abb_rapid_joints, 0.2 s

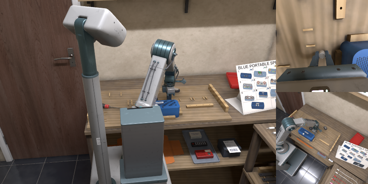R joints 43 30 17 104 -12 47 -108, 495 -243 38, 0 0 -100, -100 2 0, 21. Torso joints 411. Base. Camera -734 58 820, 87 -7 -49, -10 -99 -2
MoveAbsJ [42.5,30.3,17.3,104.3,-11.8,47.4,-108.3], vmax, fine, tool0;
g_MoveTo 20.9;
Set_torso [411.5];
Set_base [0.0,0.0,0.0];

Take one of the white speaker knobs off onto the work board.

MoveAbsJ [42.5,30.5,17.2,104.5,-12.0,46.8,-108.2], vmax, fine, tool0;
g_MoveTo 0.3;
